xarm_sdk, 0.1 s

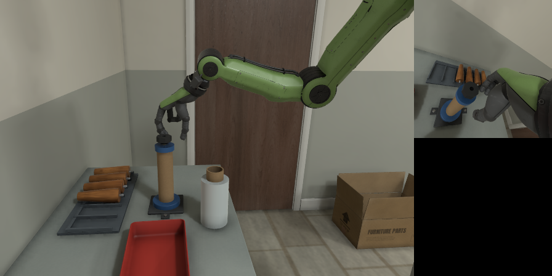R 599 -332 1014, 0 0 -100, 87 -49 0, 46, tips 17 16 125, 23 77 125, 7 77 125, -10 40 66. Camera 598 451 1251, -12 -95 -30, -99 12 1
arm.set_servo_cartesian([599.3, -331.9, 1013.5, 179.9, -0.1, 60.6])
arm.set_gripper_position(403)
arm.move_thumb(16.6, 16.3, 124.6)
arm.move_index(23.5, 76.7, 125.0)
arm.move_middle(6.6, 77.0, 124.8)
arm.move_ring(-10.1, 40.2, 65.8)

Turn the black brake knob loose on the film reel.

arm.set_servo_cartesian([602.1, -294.9, 1014.3, 179.9, -0.1, 66.4])
arm.set_gripper_position(392)
arm.move_thumb(14.6, 17.3, 124.6)
arm.move_index(23.6, 76.0, 125.1)
arm.move_middle(6.6, 77.2, 124.8)
arm.move_ring(-10.0, 40.2, 65.8)
